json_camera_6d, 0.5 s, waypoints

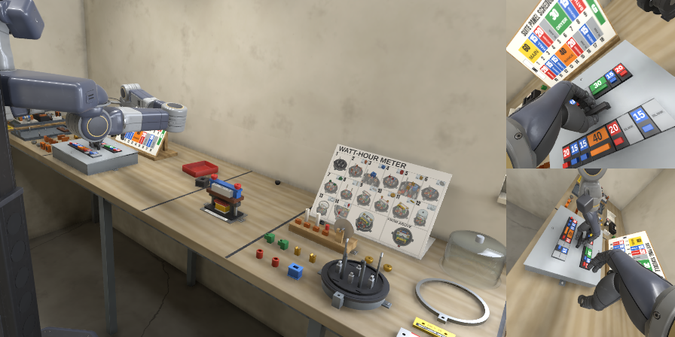R -591 -150 1671, -9 93 35, -61 -33 73, 58, tips 15 10 124, 24 83 125, 7 83 126, -10 40 66, -22 39 59. L -756 -113 1807, -15 95 27, -60 13 -79, 5, tips 15 -35 124, 24 -56 125, 6 -56 125, -10 -43 55, -22 -41 51. Base. Camera 658, 9 -94 -34
{"right": {"position": [-0.591, -0.150, 1.671], "rotation": [-0.791, 0.147, -0.594, -0.606, -0.326, 0.726], "gripper": 0.058, "thumb": [0.015, 0.010, 0.124], "index": [0.024, 0.083, 0.125], "middle": [0.007, 0.083, 0.126], "ring": [-0.010, 0.040, 0.066], "little": [-0.022, 0.039, 0.059]}, "left": {"position": [-0.756, -0.113, 1.807], "rotation": [0.783, 0.281, -0.555, -0.604, 0.130, -0.786], "gripper": 0.005, "thumb": [0.015, -0.035, 0.124], "index": [0.024, -0.056, 0.125], "middle": [0.006, -0.056, 0.125], "ring": [-0.010, -0.043, 0.055], "little": [-0.022, -0.041, 0.051]}, "base": [0.000, 0.000, 0.000]}

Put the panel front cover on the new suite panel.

{"right": {"position": [-0.591, -0.150, 1.671], "rotation": [-0.791, 0.147, -0.594, -0.606, -0.326, 0.726], "gripper": 0.059, "thumb": [0.015, 0.009, 0.124], "index": [0.024, 0.083, 0.125], "middle": [0.007, 0.084, 0.126], "ring": [-0.010, 0.040, 0.066], "little": [-0.021, 0.039, 0.059]}, "left": {"position": [-0.755, -0.108, 1.808], "rotation": [0.782, 0.282, -0.556, -0.605, 0.131, -0.786], "gripper": 0.000, "thumb": [0.018, -0.058, 0.115], "index": [0.021, -0.044, 0.120], "middle": [0.005, -0.044, 0.119], "ring": [-0.010, -0.043, 0.055], "little": [-0.022, -0.041, 0.051]}, "base": [0.000, 0.000, 0.000]}
